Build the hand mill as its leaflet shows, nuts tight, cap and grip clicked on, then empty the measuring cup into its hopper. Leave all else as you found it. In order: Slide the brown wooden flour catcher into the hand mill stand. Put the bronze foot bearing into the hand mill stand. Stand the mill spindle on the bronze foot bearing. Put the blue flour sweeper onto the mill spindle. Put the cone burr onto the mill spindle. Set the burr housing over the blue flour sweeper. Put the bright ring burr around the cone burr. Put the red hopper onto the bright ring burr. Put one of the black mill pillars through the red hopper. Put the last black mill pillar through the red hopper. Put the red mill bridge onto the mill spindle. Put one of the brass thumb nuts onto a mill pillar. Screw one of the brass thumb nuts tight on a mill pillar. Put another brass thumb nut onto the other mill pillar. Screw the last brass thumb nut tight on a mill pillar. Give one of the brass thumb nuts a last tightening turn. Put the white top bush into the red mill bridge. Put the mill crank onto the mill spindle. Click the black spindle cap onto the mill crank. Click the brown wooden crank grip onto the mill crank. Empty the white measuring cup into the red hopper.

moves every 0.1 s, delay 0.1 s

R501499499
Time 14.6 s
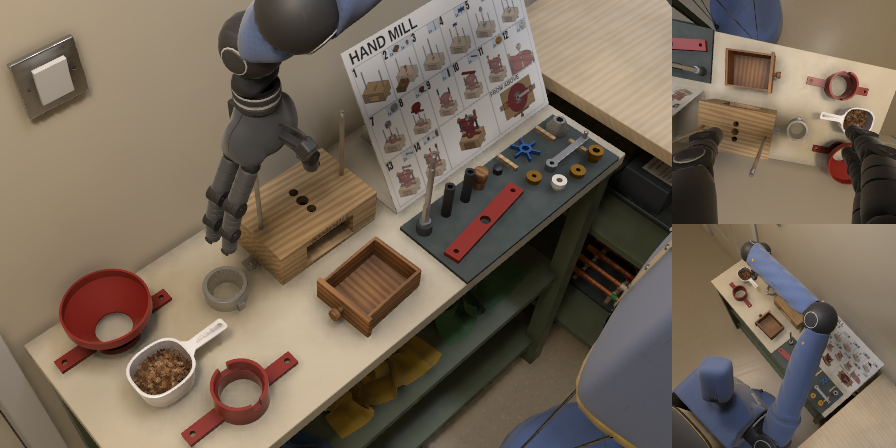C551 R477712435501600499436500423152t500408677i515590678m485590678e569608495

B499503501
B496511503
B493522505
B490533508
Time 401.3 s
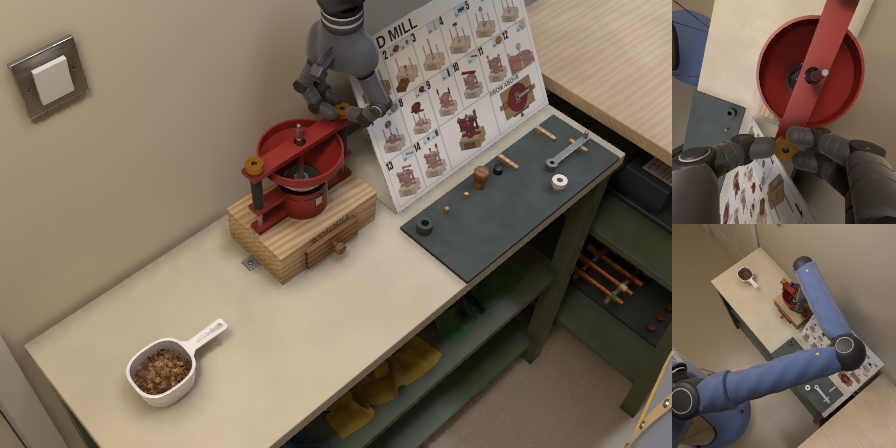C551 R503720484501600500414501551013t500480657i515511659m485520660e600601516

hold
Rt500510496i500496497m500484493
R502498501500501501500t500503499i500499499m500494498
R501498501499500502500t500499500i500501500m500501500
R501498501499499502500t500498500i500502500m500501500
R501498501500498501500t500497500i500504500m500502500
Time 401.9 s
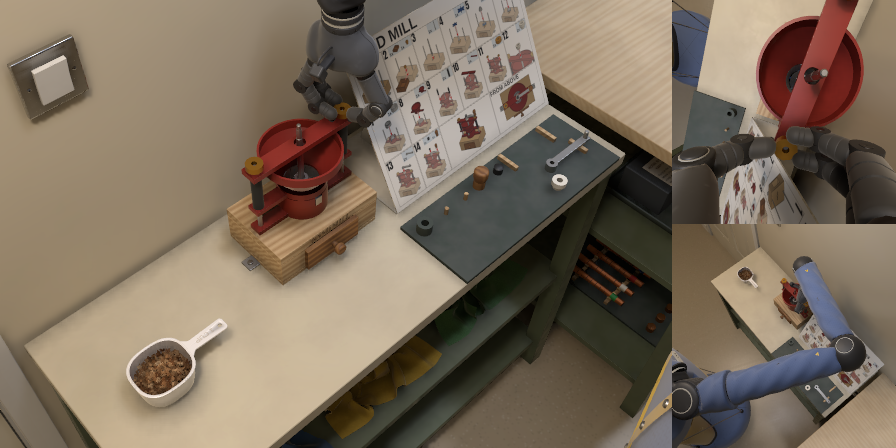C551 R503720484500600500414500551015t500479658i515512660m485521661e601601516

R501495501500497500500t500496500i500505499m500503500
R501492501500497500500t500490501i500515499m500509499
R501488501t500493501i500518499m500510499
R500485500t500496501i500518499m500504500
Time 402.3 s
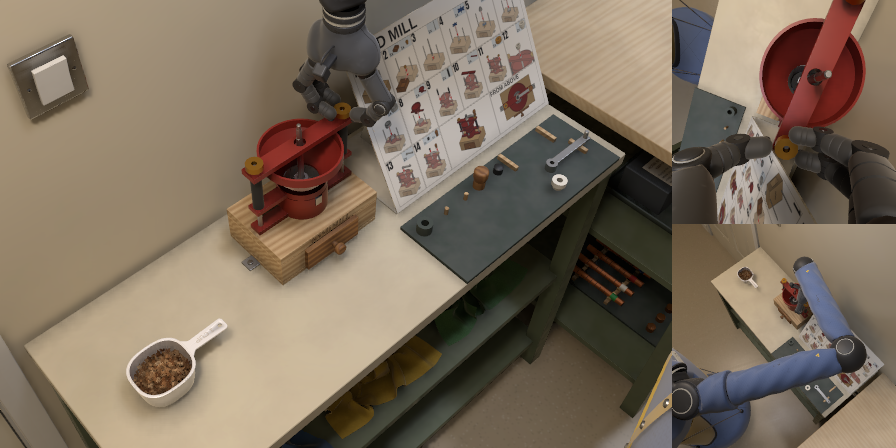C551 R503720484500600500412500548026t500473658i515517660m485525660e601601516

R501487498i500506500
R500488498t500501500i500499501m500498500
R500491498
Rm500499500
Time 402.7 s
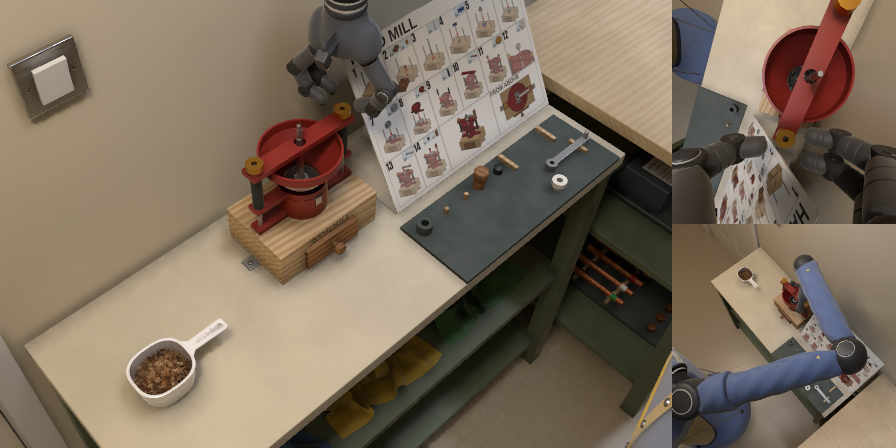C551 R503714485500600500412500547039t500469659i515531660m485530660e603598516

hold
hold
R495494494500492500500e493487494
R490489488500484500500e486475488
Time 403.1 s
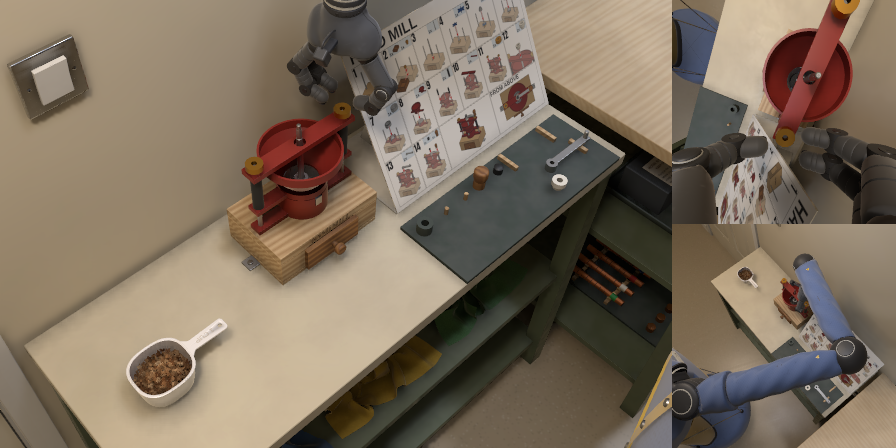C551 R503714485500600500411500546036t500470658i515529660m485529660e603598516

R487486485501477500500e484477488
R488487486501472500500e486486491
R489489488500470500500e488490492
R490490490500469500500e490491493
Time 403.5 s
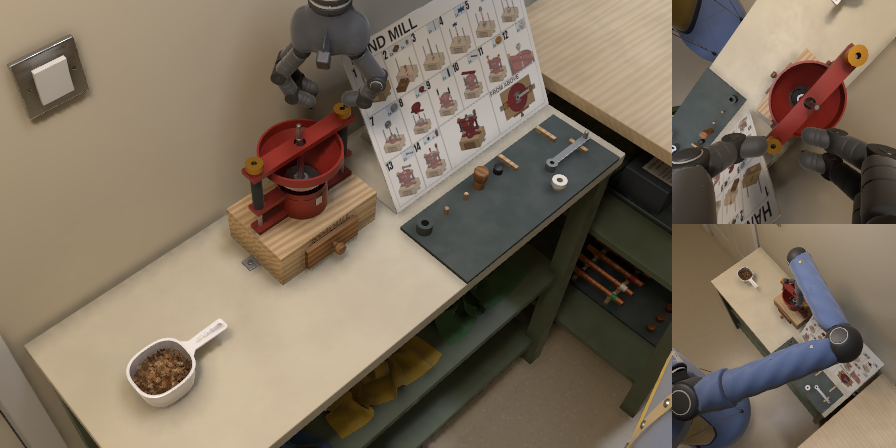C551 R497709479500600500401500511036t500470658i515529660m485529660e597588511

R491491491500468500500e489492493
R491492490500468500500e489492493
R491492490500469500500e490492493
R492492490500469500500e491495494
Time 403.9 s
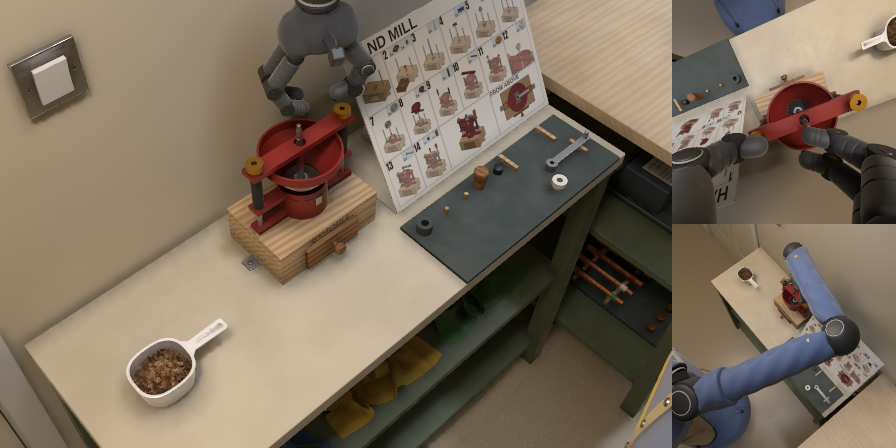C551 R493706476500600500407500464036t500470658i515529660m485529660e592584508

R493493491500469500500e492501497
R493495492500469500500
R493495493501468500500
R492495492501468500500
